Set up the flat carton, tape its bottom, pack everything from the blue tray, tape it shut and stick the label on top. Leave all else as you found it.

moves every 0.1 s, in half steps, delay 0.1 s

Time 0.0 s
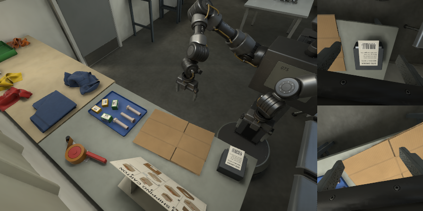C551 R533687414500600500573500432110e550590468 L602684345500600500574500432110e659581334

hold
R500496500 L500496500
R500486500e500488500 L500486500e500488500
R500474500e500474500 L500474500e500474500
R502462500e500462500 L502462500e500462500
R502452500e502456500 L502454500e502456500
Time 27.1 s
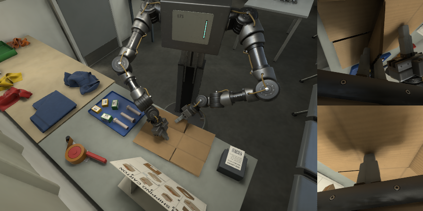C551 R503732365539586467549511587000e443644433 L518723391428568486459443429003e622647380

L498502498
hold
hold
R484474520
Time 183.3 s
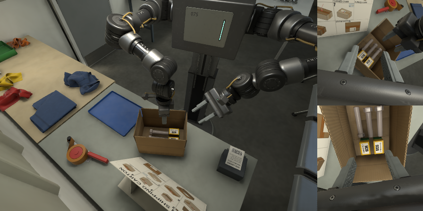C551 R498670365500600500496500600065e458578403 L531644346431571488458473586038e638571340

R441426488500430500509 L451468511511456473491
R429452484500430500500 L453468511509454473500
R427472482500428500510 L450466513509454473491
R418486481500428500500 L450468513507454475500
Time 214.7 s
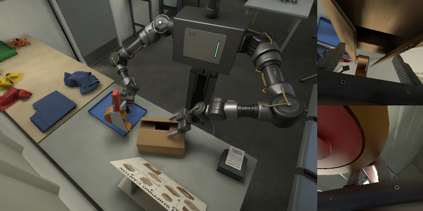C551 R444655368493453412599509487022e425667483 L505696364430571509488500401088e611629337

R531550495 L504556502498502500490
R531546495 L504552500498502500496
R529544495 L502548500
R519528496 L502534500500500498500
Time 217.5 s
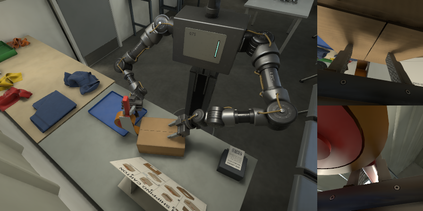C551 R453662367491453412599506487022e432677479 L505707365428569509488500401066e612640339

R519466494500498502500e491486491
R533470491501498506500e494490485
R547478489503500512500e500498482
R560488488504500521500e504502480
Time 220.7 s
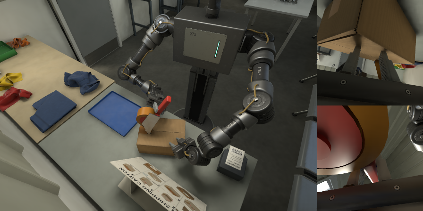C551 R494657362511458410587547489022e440681464 L510706348458563565416499446037e588629342

R554514488503500508500
R566516485503500510500e539520472
R578520484503500512500e546522467
R586524483504500517500e552526463 L502522500
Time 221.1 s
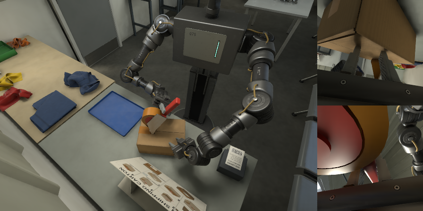C551 R504659361514460409583555489022e445684460 L510706348458563565416499446037e588629342

R592528482504500519500e558528462
R599530480504500519500e567528461
R601532481504500517500e572528464
R601534481504500517500e574528466
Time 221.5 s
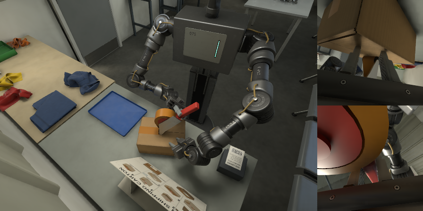C551 R523663358520465409572569490022e456688452 L510706349458563565416499446037e588629342

R601536481504500517500e578526466
R596534482504500515500e580524470
R590532484503500510500e579520476
R582528485503500506500e577516480
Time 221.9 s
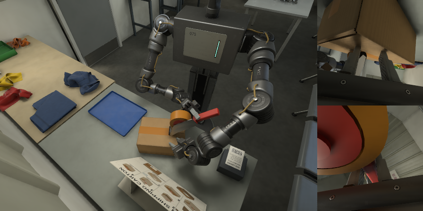C551 R545669356526471408559580492022e470692445 L510706349458563565416499446037e588629342

R572522486502500500500e570514483
R562516487502500496500
R554510488
R547506489501500492500
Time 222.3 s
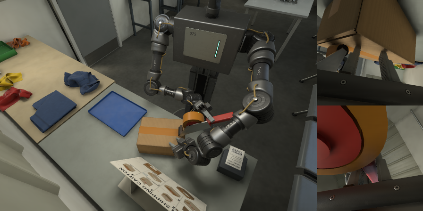C551 R561672354528475408552585493022e484694440 L510706349458563565416499446037e588629342

R539508490501500494500
R531512491500500498500
R515516494499500506500
R502524496501500508500
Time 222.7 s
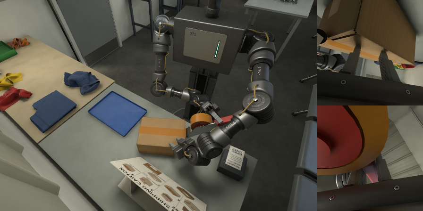C551 R570674352528474407554584493022e493696440 L510706348458563565416499446037e588629342

R490526497501500510500
R486522499503500512500
R486522499503500512500
R488526497503502512500
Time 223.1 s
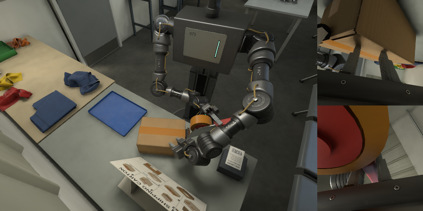C551 R570679353530476408550586494022e492696441 L510706348458563565416499446037e588629342

R488532497502502514500e488498499
R486532497e488496499
R478524498501502508500e484498502
R472512499502502504500
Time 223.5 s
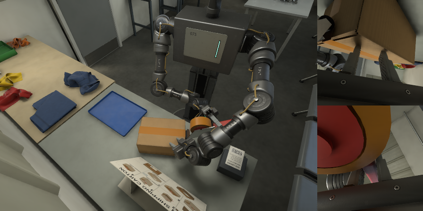C551 R570683353530477407548588494022e492697442 L511706348458563565416499446037e588629342

R460492500501502494500
R450474501498502486500
R443468502496500479500
R443468504496500479500
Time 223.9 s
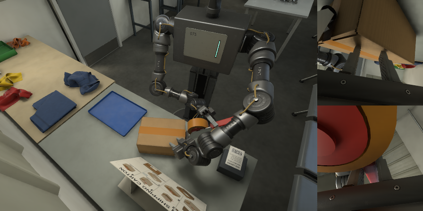C551 R565682353527473408557582493023e490697444 L510706348458563565416499446037e588629342

R447472502496502481500
R458480499497502488500
R470492499
R480500498502500504500
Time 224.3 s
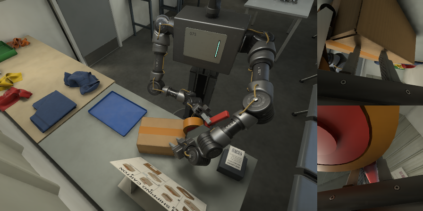C551 R556675354521466408572569491023e488699447 L510706348458563565416499446037e588629342

R486504497501500508500
hold
hold
R533518489504500521500e514494481 L500516500
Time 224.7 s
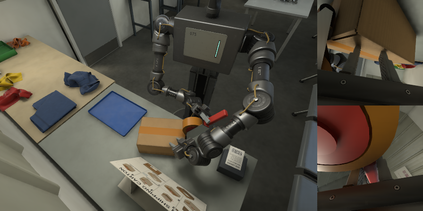C551 R556675355520465409574567491023e487699447 L510706348458563565416499446037e588629342

R574528482505500533500e543492470 L498512498
R582510483506500539500e540486464 L498506496
R564488489506500539500e520480466 L502502496
R541472494506500541500e498476464 L502498498
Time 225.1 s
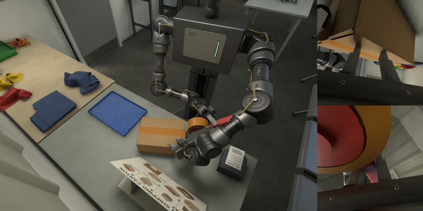C551 R567678352525471408561579492022e494697443 L510706348458564565416500446037e588629341

R518466498506500537500e484474466 L498492500
R477462506505498525500e456478479 L496488500
R436462511501498508500e428480498 L498486498
R406464514498500500500e406480510 L498488498
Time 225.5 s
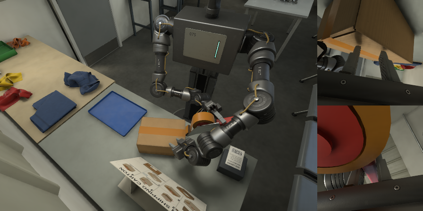C551 R570672352531481407541591495022e491693437 L510705347458564564416500446037e588627341

R392464515498500496500e396474517 L498488498
R388470514504498498500e385466522 L498488498
R382474513514496500500e371446522 L500486496
R382486511530492505500e347408518 L500488498
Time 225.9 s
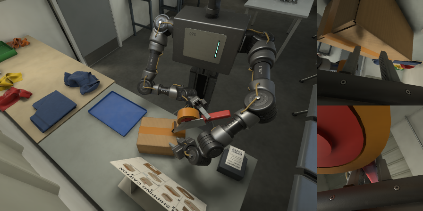C551 R549665354531482407542591496022e470688439 L510702346458564564416500446037e589625341

R378494511543488513500e325354515 L500488498
R374504517549486515500e322312525 L498488498
R371512524548488517500e345292542 L498488496
R370520534545490515500e381308560 L500488498
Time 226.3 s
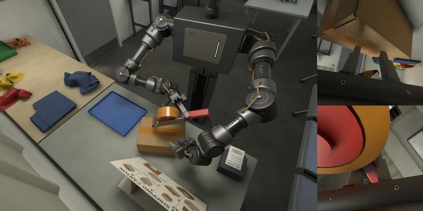C551 R521664357539512409536589527022e429652446 L510700345458564564416500446037e589623341

R373522541543492515500e414340573 L502480496498500502500
R376528547539494512500e439378582 L507450493478504514500
R376530549535496510500e454408588 L511412489455508527500
R378536553531498509500e466434589 L513390487442512534500
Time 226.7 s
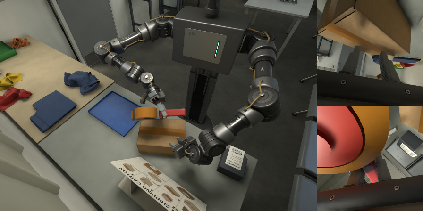C551 R499668364542536417528582550022e417631458 L510695344457566561416494447037e592619340

R383536556527500507500e474454588 L517390488440514532500
R381538558526504505500e483470585 L524398482439514526500
R381540556524506505500e487480581 L532410479437514521500
R383542556522506502500e492486576 L547428475436516517500
